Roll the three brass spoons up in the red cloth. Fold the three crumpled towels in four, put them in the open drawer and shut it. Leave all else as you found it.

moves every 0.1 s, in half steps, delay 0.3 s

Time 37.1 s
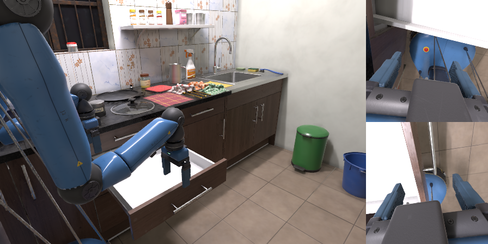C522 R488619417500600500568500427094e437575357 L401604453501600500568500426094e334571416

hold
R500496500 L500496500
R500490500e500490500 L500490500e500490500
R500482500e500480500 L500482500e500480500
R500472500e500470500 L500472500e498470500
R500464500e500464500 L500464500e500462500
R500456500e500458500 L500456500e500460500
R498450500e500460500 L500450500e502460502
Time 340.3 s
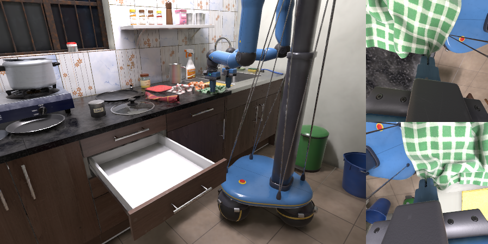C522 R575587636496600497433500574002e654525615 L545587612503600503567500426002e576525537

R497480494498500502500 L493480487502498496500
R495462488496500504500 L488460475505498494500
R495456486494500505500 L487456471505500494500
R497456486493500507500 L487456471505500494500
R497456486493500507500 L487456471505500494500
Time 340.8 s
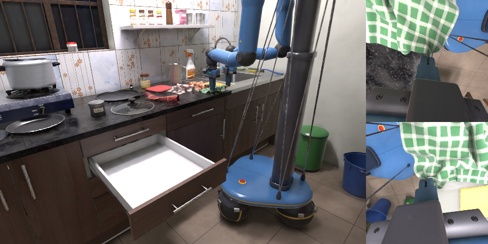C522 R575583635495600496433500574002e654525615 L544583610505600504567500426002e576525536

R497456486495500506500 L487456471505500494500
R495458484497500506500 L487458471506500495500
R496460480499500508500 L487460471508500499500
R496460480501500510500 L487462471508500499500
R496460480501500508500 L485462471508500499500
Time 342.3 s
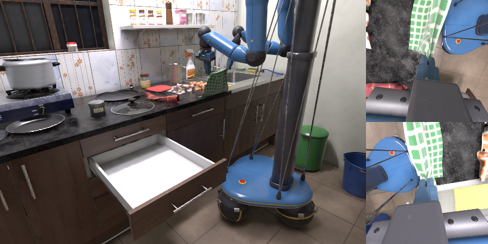C522 R571553622475596490434490574002e660524616 L534553589512596523567509426002e585525528

hold
hold
hold
hold
hold
hold
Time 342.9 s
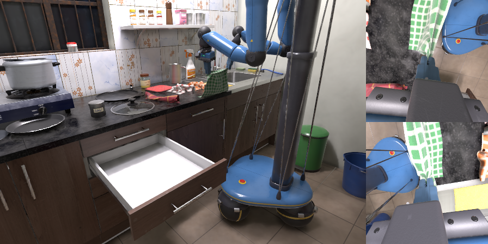C522 R571553622475596490434490574002e660524616 L534553589512596523567509426002e585525528

R491486493507500507500 L485482491509500507500
R479470486513498515500 L475466484517502513500
R472464482518498519500 L472462482521502514500
R472464480518500519500 L470464482521500514500
R472462482516500519500 L470462482519500514500
R472468482514498517500 L472466482517500515500
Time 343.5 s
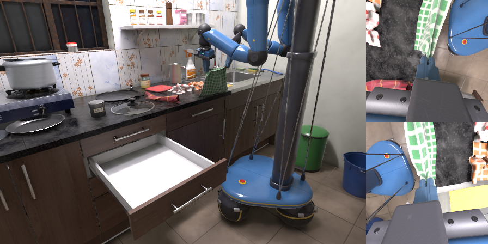C522 R567547620466594498434478572002e660524617 L530547586506594534565522427002e588524527

R474490478509500507500 L472490478509500507500
R474514474502502496500 L474514474496500500500
R474524474497502490500 L473524472492498497500
R473526472495502490500 L473524472490498497500
R475526472497502490500 L475524470490498499500
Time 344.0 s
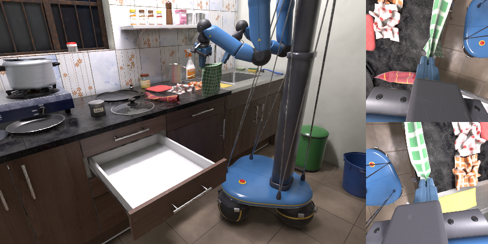C522 R560542614456590506437465569002e658524620 L524542581499590544563535430002e591524528

R480524476497500492500 L477522472492498499500
R489514485497500494500 L488512483494500499500
L497502494
hold
hold
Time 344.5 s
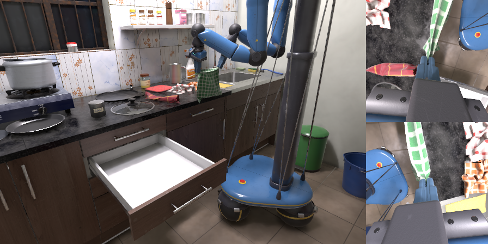C522 R554549607464593504435472571002e648525619 L517548574501593537564528429002e588525531

hold
hold
hold
hold
hold
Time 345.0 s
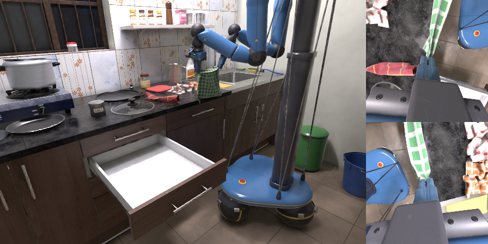C522 R554549607464593503435473571002e647525619 L517548574501593536564527428002e587525531

hold
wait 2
R494516501498500496500 L494518501496498498500
R488534501495502492500 L486534501492498497500
R484540503495502490500 L484538501490498497500
R484538503495500490500 L484538501488498497500
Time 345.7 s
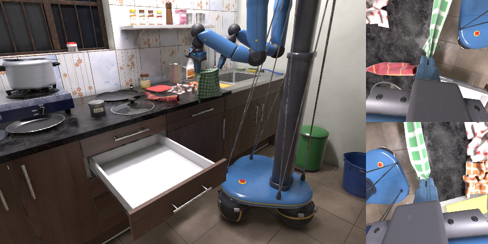C522 R553549607465594503435473571002e647525619 L517549574501593536564527428002e587525531

R484538503495500490500 L486540501488500497500
R484536503495502490500 L486538503490500497500
R481530512495502490500 L481530512490498497500
R476524522495500490500 L476524520490498497500
R474522524495500490500 L472522525492500497500
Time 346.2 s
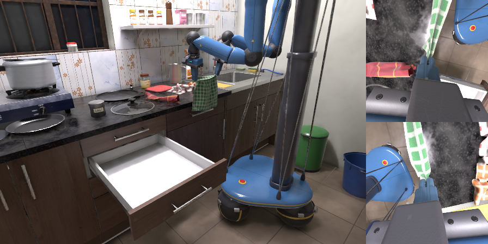C522 R549560607474596499434483573002e642525618 L513560575504597526566517427002e583525532

R474522526495500490500 L472522525492500495500
R474522526495500492500 L474520524492500495500
R474520526495500492500 L474520524492500497500
R476520524495500490500 L476520524490500497500
R474520526495502490500 L474520524490500497500
